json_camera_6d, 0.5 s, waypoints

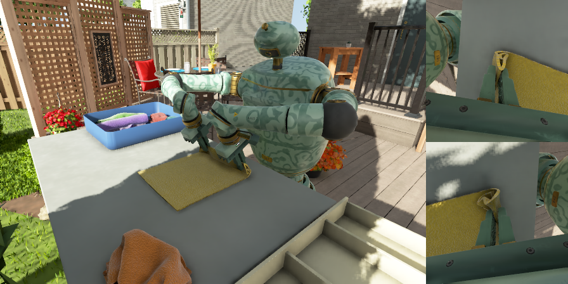R -27 19 962, 34 72 61, 64 -65 41, 7. L 96 76 826, 34 72 61, -69 63 -36, 7. Base. Camera 1232, 1 -92 -39
{"right": {"position": [-0.027, 0.019, 0.962], "rotation": [-0.691, -0.254, 0.677, 0.640, -0.650, 0.409], "gripper": 0.007}, "left": {"position": [0.096, 0.076, 0.826], "rotation": [0.642, 0.294, -0.709, -0.686, 0.632, -0.359], "gripper": 0.007}, "base": [0.000, 0.000, 0.000]}

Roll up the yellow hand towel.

{"right": {"position": [-0.045, 0.031, 0.952], "rotation": [-0.687, -0.250, 0.682, 0.606, -0.715, 0.348], "gripper": 0.006}, "left": {"position": [0.080, 0.088, 0.816], "rotation": [0.641, 0.296, -0.708, -0.651, 0.698, -0.298], "gripper": 0.006}, "base": [0.000, 0.000, 0.000]}
